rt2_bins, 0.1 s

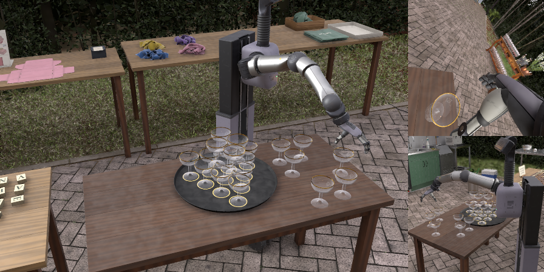R 662 -338 236, 0 0 -100, 100 9 0, 81, tips 12 -21 97, 18 99 97, 3 100 99, -11 101 96. Base. Camera 1043 -1778 1055, -54 69 -48, 80 61 -3

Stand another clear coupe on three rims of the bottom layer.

0 129 129 113 128 128 122 0 128 128 128 128 128 128 128 128 128 128 128 128 128 128 128
